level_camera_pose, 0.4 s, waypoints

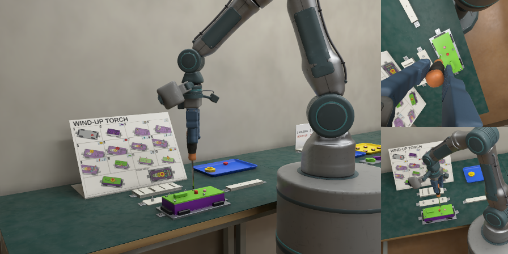R 3 222 1209, 0 100 0, -16 0 -99, 32. Base. Camera 1245, 0 15 99, 100 2 0
R501556552500600500484500401032 B500500500

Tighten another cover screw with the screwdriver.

R500556552500600500468500405022
